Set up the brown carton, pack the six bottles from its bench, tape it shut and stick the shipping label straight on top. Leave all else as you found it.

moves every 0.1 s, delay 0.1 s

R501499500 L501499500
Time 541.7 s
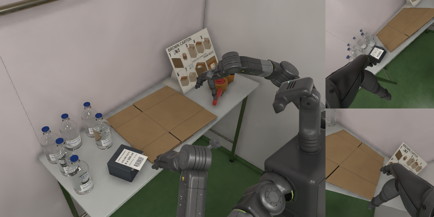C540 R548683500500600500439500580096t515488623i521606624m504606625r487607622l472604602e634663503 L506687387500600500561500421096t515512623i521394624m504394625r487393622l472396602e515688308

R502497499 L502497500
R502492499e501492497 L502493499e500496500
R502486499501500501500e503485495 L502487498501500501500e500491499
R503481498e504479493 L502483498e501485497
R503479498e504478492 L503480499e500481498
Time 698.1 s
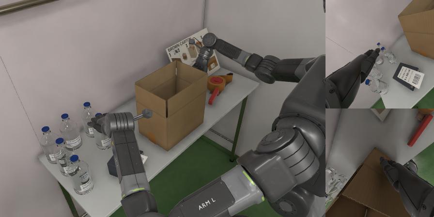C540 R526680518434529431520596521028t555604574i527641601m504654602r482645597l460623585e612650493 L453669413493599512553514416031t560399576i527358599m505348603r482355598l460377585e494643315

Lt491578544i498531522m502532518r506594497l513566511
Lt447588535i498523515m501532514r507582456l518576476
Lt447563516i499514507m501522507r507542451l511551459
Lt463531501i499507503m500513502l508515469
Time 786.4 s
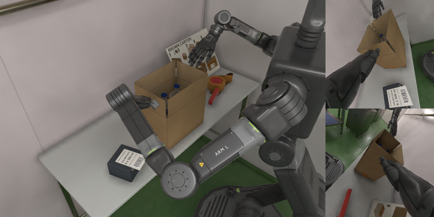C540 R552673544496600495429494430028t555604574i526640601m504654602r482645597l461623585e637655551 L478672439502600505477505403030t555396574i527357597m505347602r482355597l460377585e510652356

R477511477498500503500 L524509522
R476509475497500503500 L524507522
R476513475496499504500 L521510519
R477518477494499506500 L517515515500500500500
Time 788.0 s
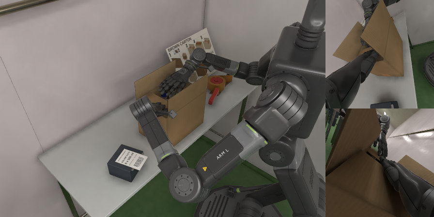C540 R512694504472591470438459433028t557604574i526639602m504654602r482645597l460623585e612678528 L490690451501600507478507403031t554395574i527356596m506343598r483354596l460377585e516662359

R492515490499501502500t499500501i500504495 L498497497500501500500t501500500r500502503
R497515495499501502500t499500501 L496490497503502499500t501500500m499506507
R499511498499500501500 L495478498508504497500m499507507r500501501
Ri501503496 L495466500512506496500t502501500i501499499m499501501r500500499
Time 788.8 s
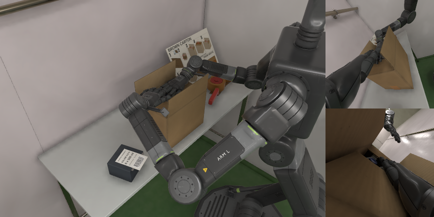C540 R509699502470590467439455435030t556604575i527643598m504654601r482645597l460623585e611680524 L492670454510593534465536413030t556397574i527356597m505347603r483356597l460377585e516661358

Rt500500499i500501496 L527490507514504507500t499499500m500499499
Rm500499501 L530500507514502511500
L531505507514501513500
Rt499500500i500499501m500498502r500499501 L531506506514500513500t499500500
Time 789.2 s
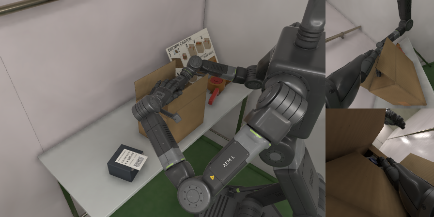C540 R509699502470590467439456434030t555604574i527644594m505655600r482646597l460623585e611680524 L503668457500585552456547423030t556396574i527356597m505346602r483356597l460377585e525667353

Ri500501501m500498503 L530507507514500513500t501501500
Ri500500501 L528507507513501512500t501500500
R501501500t501500500i500499502m500497503 L521505505510501509500
Rt502500500m500498502r500499502 L514503503507500506500
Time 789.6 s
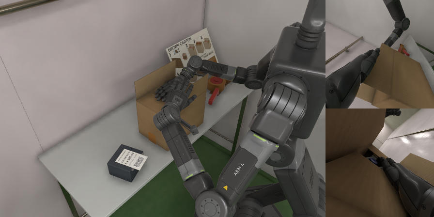C540 R509699501470590467439456435030t554604574i527644596m504654601r482645597l460623585e611680524 L514670460487573567447552433030t556396574i527356597m505346602r483356597l460377585e537674349

Rm500498503 L507501502503500503500t499500500
Rm500497503r500499501
Rt500500501m500497503r500496504
Rm500497503r500495505
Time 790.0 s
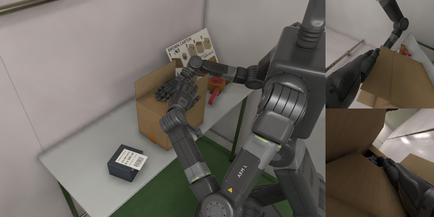C540 R509699501470590468439456435029t556604574i527643597m504653602r482643600l460623585e611680524 L516671461485571569446552434030t555396574i527356597m505346602r483356597l460377585e539675349

Rt501499500r500501498
Rt499500500m500501500r500502496
Rt501500500m500501498r500503495 L500500501
Rt500501500m500501499r500502495 L499500501
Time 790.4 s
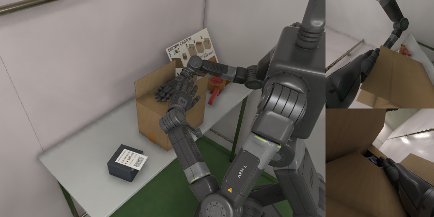C540 R509699501470590468439456434029t556604574i527643597m504653603r483643600l460623585e611680524 L515671461485571569446552434030t555396574i527356597m505346602r483356597l460377585e539675349

Rm500501498
Rt499500500m501500500r500500497
Rm500499501r500502497
Rr500501501
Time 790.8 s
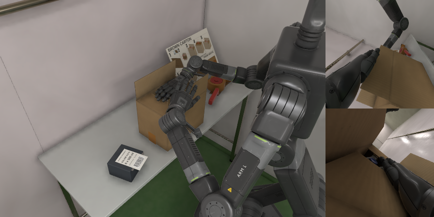C540 R509699501470590468439456434030t555604574i527644596m504655600r482645595l460623585e611680524 L515671461485571569446552434030t555396574i527356597m505346602r483356597l460377585e539675349

Rm500498502 L500501502
Rt500500501r500499503 L499502504
Rm500498503 L498505508500501500500
Rt501500500i500499502m500498503r500499501 L496508512
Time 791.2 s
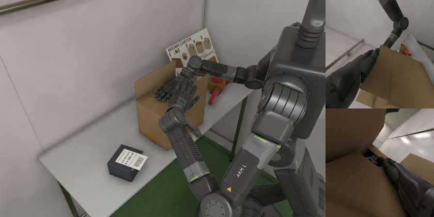C540 R509699501470590468439456434030t556604575i527644596m504654600r482646597l460623585e611680524 L515672463485571569446552434030t555396574i527356597m505346602r483356597l460377585e538675351

Rr500497503 L494510516500501500500
Rt501500499i500499501r500499500 L492511518500501500500
Rt499500500r500501498 L490510519500502500500
Rt500500499 L488508518
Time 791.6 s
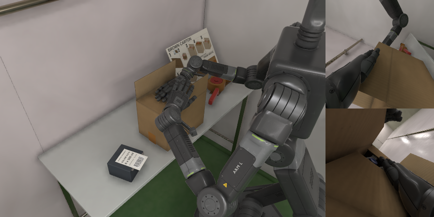C540 R509699501470590468439456434029t556604574i527643598m504653602r483643600l460623585e611680524 L512677470487571569444552435030t555396574i527356597m505346602r483356597l460377585e536677358

Rt500501500r500502497 L486506517
Rr500502496 L485507517
Rr500502496 L483509517i498501502
Rt495501501r500502496 L484512517i497502502
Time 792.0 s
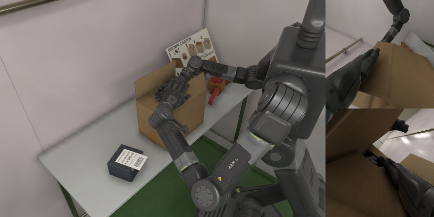C540 R509699501470590468439456434030t557604574i527643597m504653602r482644599l460623585e611680524 L506679476488570570443553437032t555396574i529354594m504345601r483356597l460377585e533678366

Rt494502501m501499500r500501495 L485514516i496504504
Rt497501501r500502495 L486515514i495504505
Rm501498501r500501497 L489514512i495504505
Rt501499500m501498503r500499502 L492511508i495506507m502502501
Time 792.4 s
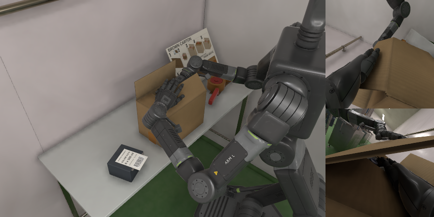C540 R509699501470590468439456434029t553605575i527644596m504654601r482646595l460623585e611680524 L501684482488570570443553437032t555396574i528353592m503346601r483356597l460377585e531678372

R501501501500500500500t502499500m501499501r500498504 L495507505
Rt503499499m501499502r500499503
Rt504499499m501498503r500499501 Lm499499500
Rm500497503r500499500
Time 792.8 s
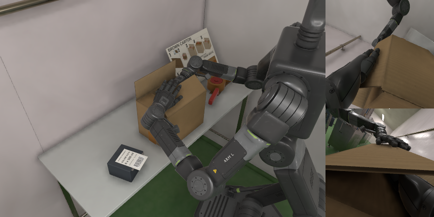C540 R509699501470590468439456435030t555604574i527644597m505654601r482645598l460623585e611680524 L500685483488570570443553437031t555396574i527355594m505347602r483356597l460377585e531679373

Rr500500499 Li497505506
R501500502r500499501
R502497504501500499500m500497504r500500501 Li497506507
R506493509m500498503e503499503
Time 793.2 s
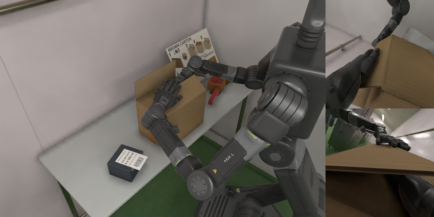C540 R509699502470590468439456434030t556604574i527644597m505653602r482645597l460623585e611680525 L500685483488570570443553437031t555396574i527355594m504347602r483356597l460377585e531679373

R512490516501501499500t500500501m500497504 Li496507508
R520490526501501499500m500498503
R528491534501501499500 Li496507508
R535493539501500499500t499500500m500499501
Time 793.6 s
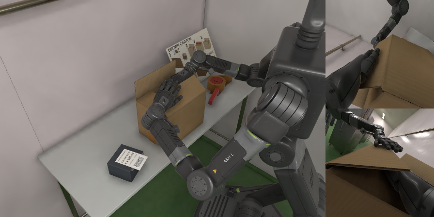C540 R517695511470591470437458435029t557603575i527643597m505652604r482645598l460623585e617678529 L500686483488570570443553437030t555396574i527356596m504347602r483356597l460377585e531679373

R538493540501500499500m500501498 Li497507507
R538494540m500502497
R538494541501500499500
R538494540501500498500
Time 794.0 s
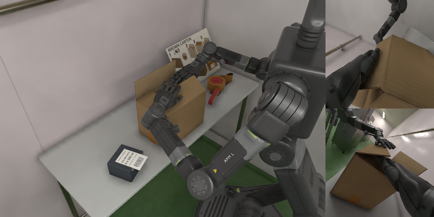C540 R533693528471591471437459434029t556604574i527643597m505653602r482645598l460623585e630673536 L500685483488570570443553437029t555396574i526358598m504347602r483356597l460377585e531679373

R538493539 L497502500i497505505
R537489529502499497500 L497504500498498499500
R535483515504499496500 L497507500496497497500
R532476498506500494500 L498510500494496494500i497504505
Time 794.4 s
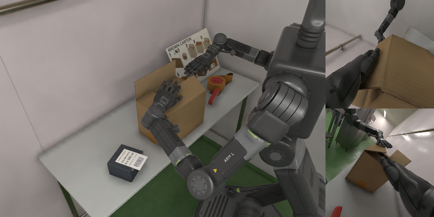C540 R549688540474593474436463433030t556603574i527643597m505653602r482645598l460623585e642667541 L500687483489572569445553436029t555396574i526358598m504347602r483356597l460377585e531679374

R529470482507500493500 L498514500492495492500
R521472472507500492500 L498515500492495491500i498505505
R511482469506501493500 L498515500492496492500t501500500i498504505
R500495469504501495500 L499514500492496493500i498504504
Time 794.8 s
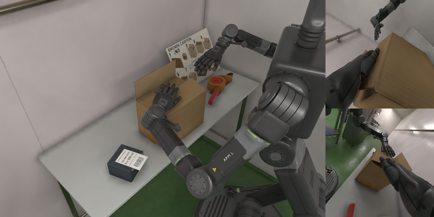C540 R559678531483597484432477430030t556603574i527643597m505653602r482645598l460623585e652660543 L500691483495579562454553429029t556396574i526358598m504347602r483356597l460377585e530678375

R490506469503502497500 L499514500492496493500t499500501i499504504
R486513472502502498500 L500510500494496494500t499500501i500501501
R486516477501501498500 L501503500495495496500i500503502
R490518484e493513491 L501493499497494498500t499500502i500502502
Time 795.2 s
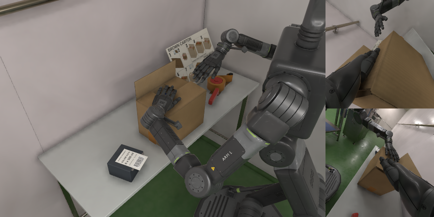C540 R555682520487598488430482431030t556603574i527643597m505653602r482645598l460623585e648663542 L501694482499584555462550422028t556396574i525359600m504347602r483356597l460377585e529678375

R495520492500501500500 L502481498499493499500i500501501
R499521497 L502473498500492500500t501501500i500500501
R501520499 L502469498500491500500t501500499i500501500
R501518499r500498502 L500468500499490499500t500500499i501498497
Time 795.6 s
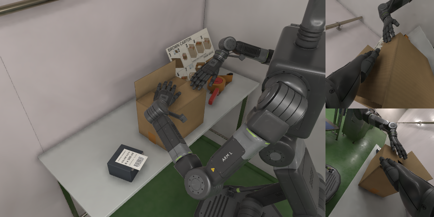C540 R554690518486598487429481432031t556603574i527643597m504656599r482647595l460623585e649667538 L502684482494584554471550418029t556397575i526359600m504347602r483356597l460377585e529677372

R500513499 L497471503496488496500i501497496
R500509499r501497504 L493473505494486493500i501497496
R501507499502499497500r501497504 L491474507493485492500i500497496
Rm501496505r502496505 L490476508492485491500
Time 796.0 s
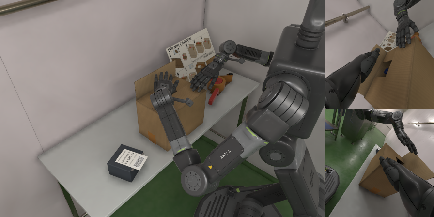C540 R554693518484598486430479432033t556603574i527645594m504657597r481647595l460623585e650668537 L499673484491589545491545411028t556396574i526360601m504347602r483356597l460377585e525674376

Ri500497504 L490478509491486490500
Rm501495506 L487484510490487490500i501497496
Ri500496504m501495507r502495505 L484492514488488491500
Ri500497504m501494507r502495506 L482501518487490492500
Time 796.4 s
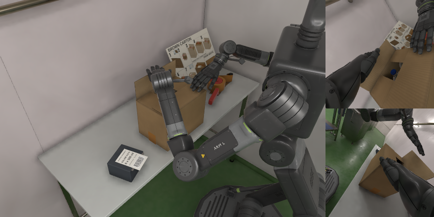C540 R554693518484598485430478432032t556603574i527645595m504657598r481646595l460623585e650668537 L495667488497595530515530406028t556396574i526359601m504347602r483356597l460377585e518669388

Ri500496505m501493509r502495506 L481508520486492492500
Ri500495505m501493508r502495506 L486511515488495493500
Rm501492509r502494506 L495510505491496495500i500498497
Rm501493508r502494506 L505510494495498497500i500498497
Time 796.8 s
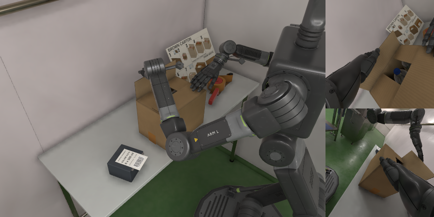C540 R553692518483597485430478432031t556603574i527644596m504656599r482646597l460623585e650668537 L490671494505599513525512404029t556396574i527359600m504347602r483356597l460377585e514663399

Ri499496505m501492509 L514508486498499499500i500497497
Ri499495505m501491510 L519510480i501498497
L520512480i501499497
Ri499496505m501490510r502495506 L519514480500501500500
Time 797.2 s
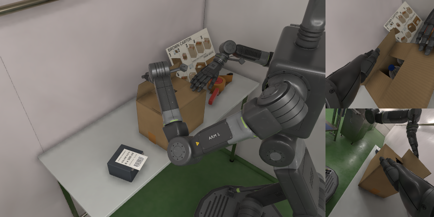C540 R553692518483597485430477432031t556603574i527643596m504655600r482645597l460623585e650668537 L496673487505599513527511404031t556396574i526355595m504347602r483356597l460377585e517667393

Ri499495506m501490510 L519518481501501501500
Rm501490511 L517522483502501502500
Ri499496505m501490511r503495505 L515525486503501503500i502501499
R502507500m502489511 L512527489505501504500i502500499
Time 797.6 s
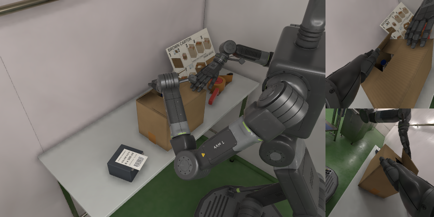C540 R553692518483597485430477432030t556603574i527643597m504655601r482644598l460623585e650668537 L503681481502599517526516405031t556396574i526355596m504347602r483356597l460377585e523673383

L509529491507500504500i502500498
Ri500497503m502489511 L507530494508500505500i503499496
Rr502496504 L506531496509501506500i503499496
L505529496508501506500i503500497m501500500
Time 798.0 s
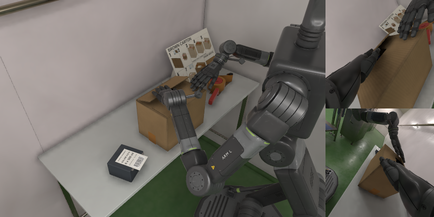C540 R553692517483597485430477432030t556603574i527643597m504654601r483644598l460623585e650668537 L505691480495595530525530408034t556396574i527352590m503344599r482354595l460377585e533680373

Ri499496504m501488512 L505528495507501505500i502501499
L505523495505501503500i501502501r501503504
L505518495503501501500i499502504m502504505r501504506l501502502
Ri499497503m502488512 L503513496t503501501i498502506m502505506r502504506
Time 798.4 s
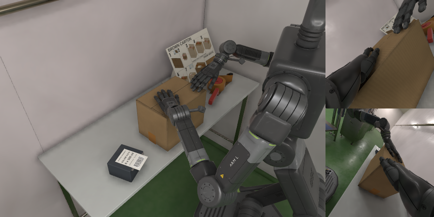C540 R553692517483597485430477432030t556603574i527643597m504654601r483644598l460623585e650668537 L506698479490591540523541412032t554395573i529354591m504343597r481352593l460375583e540682367

Ri500497503 L502512496t503502502i498502505m501505506
Rm502487513 Lt502502502m501507508r502504505l501503503
Rr501497504 Lt501502503i499502503m501508508
L501512496497501500500t501502503m501508509r502504505
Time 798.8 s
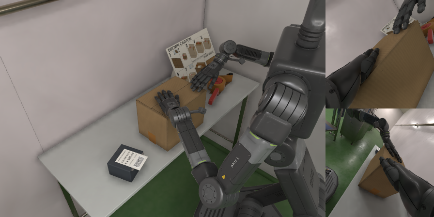C540 R553692517483597485430477432030t556603574i527643597m504654601r483644598l460623585e650668537 L506698479490591541523542412031t554395573i528354593m504344598r481352594l460376584e540682367

R504503500 Li499503504r502504505l500501502
R508495500503499496500m502486514 Lt502502503i499504505m502507508r502505506l500501502
R512484499503497498500i500497504r501498503 Li499504505m502508509l500502503
R514472497503494500500i500500501r501500500 L501513496i499505506m502509509r502505506l501503503
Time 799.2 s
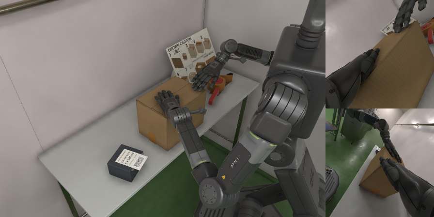C540 R555690517484598486430478432027t556603574i526641600m504650606r483642601l460623585e651667537 L506697479489591541523542412031t555396574i527355595m504345599r482353595l460377584e540682367

R510468494505487502500i500502497m502494505r499502497 Lt503503502m502509510
R501473491508478502500i500503497m499505495r499503497 Lt503502502r502505506
R495481490510472502500m498509492r499502497e465493519
R493487492512468502500i500501499m498509491e459496516 Lm502509509r502505505l501502503
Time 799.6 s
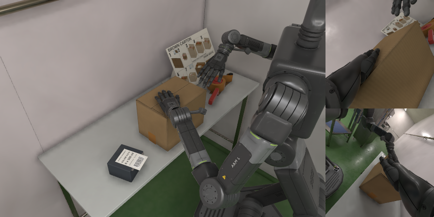C540 R558678514483598492453485413027t556603574i527644597m505647609r483644598l460623585e646661545 L506697479489590542523543413031t555396575i527356596m504346601r482354597l460378585e540682367

R493492495512466502500m499507493 Li499505505m502509509
R495497500511466502500 Lm502509510l500502502
R497502504510466502500i500499500 Lr502506506
R500507509510465501500e475485512 Li498505505m501509510l500501501
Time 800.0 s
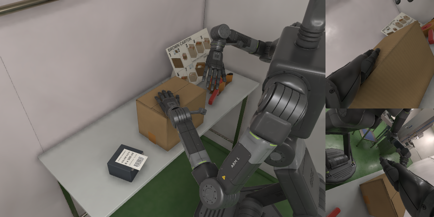C540 R557677515482598500501500400029t556603574i526641600m504654602r483644598l460623585e630659549 L506697480489590542523544413030t556396575i527356596m505346601r483355597l460378586e540682366

R502513514510465500500i500499500e482475517 Li498505506r502506506
R504520521509466498500i501504495e487471518
R507527527507466497500e490473515 Li499505506
R510532534506465496500e492476512 Lm502510509r501506506
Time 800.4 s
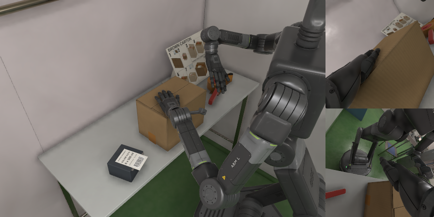C540 R559685523483598503549511414028t556603574i526640602m504654602r483644598l460623585e624648556 L506697480489590542523544413030t556396575i527356596m504346602r483355597l460378586e541682366

R513537540504466494500e492478510
R515540544503468493500e491481508 Lm502509508r501507507
R516540545502471492500e491485506 Lt502501501l500500501
R517538544501475491500e490490503 Li499505505m501510509l499500500
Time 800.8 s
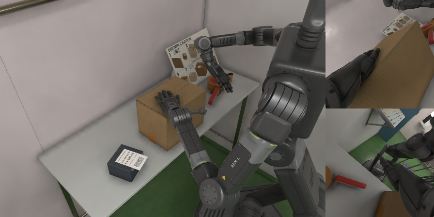C540 R566701541491600501584508446028t556603574i527640601m504654602r483644598l460623585e620640560 L506697480489590542522544413030t556396575i527356597m504347601r483356597l460378586e540682366

R515530537500481492500e490493502 Lm501509509l500500499
R511521527500487494500
R505511515500493497500 Lm501508509
R501504505501497499500 Lr501507508
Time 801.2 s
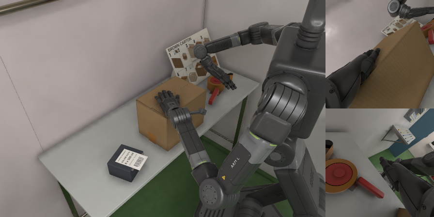C540 R571711553500600499593500464028t556603574i527640601m504654602r483644598l460623585e617639560 L506697480489590543522544413030t556396574i526356596m504347601r483355597l460378585e540683366

R500501500501499500500 Lm501510510
Lm501510510r501506507
hold
Li500505506
hold
R497500499
